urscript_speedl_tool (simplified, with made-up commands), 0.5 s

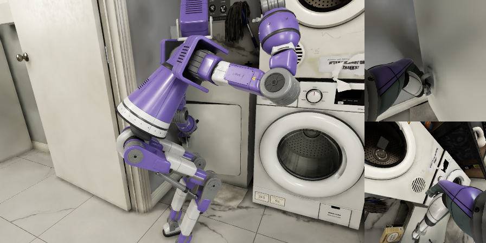R 343 7 1089, -26 18 95, 88 45 15, 96, tips 15 -12 123, 21 106 124, 4 106 125, -13 107 122. L -15 769 1700, 24 89 39, 85 0 -53, 0, tips 16 -42 123, 21 -50 125, 4 -58 124, -12 -49 122. Camera 1140, -2 34 94, 100 7 0

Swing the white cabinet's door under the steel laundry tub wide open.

right: speedl(in_tool([0.000, 0.000, 0.000, 0.00, 0.00, 0.00]), a=5)
right: rq_move(0)
right: set_thumb([0.000, 0.000, 0.000])
right: set_index([0.000, 0.000, 0.000])
right: set_middle([0.000, 0.000, 0.000])
right: set_ring([0.000, 0.000, 0.000])
left: speedl(in_tool([-0.056, 0.023, -0.029, 0.05, 0.00, -0.09]), a=5)
left: rq_move(255)
left: set_thumb([0.000, 0.000, 0.000])
left: set_index([0.000, 0.000, 0.000])
left: set_middle([0.000, 0.000, 0.000])
left: set_ring([0.000, 0.000, 0.000])
